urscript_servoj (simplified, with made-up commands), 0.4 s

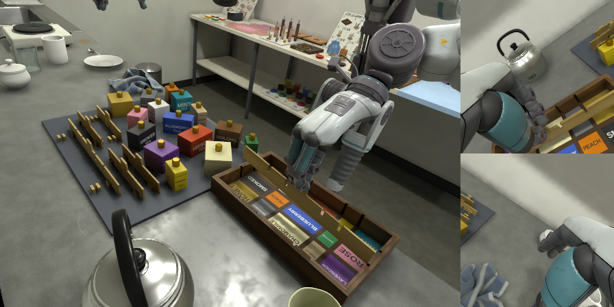R joints 19 68 12 109 66 -80 13, 591 -572 1162, 0 0 -100, 100 0 0, 119, tips 21 -14 152, 30 130 154, 6 130 155. L joints 98 65 -107 123 35 -59 77, 634 268 1014, 11 2 -99, -99 0 -11, 0, tips 22 -47 152, 33 -66 154, 9 -66 153. Torso joints 554. Base. Camera 1029 478 1339, -57 -59 -56, -76 64 10
right: servoj([0.3258, 1.1904, 0.2085, 1.8940, 1.1464, -1.3876, 0.2282])
right: rq_move(0)
right: set_thumb([0.021, -0.014, 0.152])
right: set_index([0.030, 0.130, 0.154])
right: set_middle([0.006, 0.130, 0.155])
left: servoj([1.7091, 1.1395, -1.8632, 2.1432, 0.6048, -1.0261, 1.3425])
left: rq_move(255)
left: set_thumb([0.022, -0.047, 0.152])
left: set_index([0.033, -0.066, 0.154])
left: set_middle([0.009, -0.066, 0.153])
set_torso([0.554])
set_base([0.000, 0.000, 0.0000])

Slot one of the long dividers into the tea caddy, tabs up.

right: servoj([0.3277, 1.1905, 0.2054, 1.8921, 1.1464, -1.3872, 0.2276])
left: servoj([1.6957, 1.1330, -1.8636, 2.1358, 0.5922, -1.0231, 1.3504])
left: set_thumb([0.023, -0.051, 0.151])
left: set_index([0.033, -0.063, 0.153])
set_base([0.000, 0.000, 0.0001])
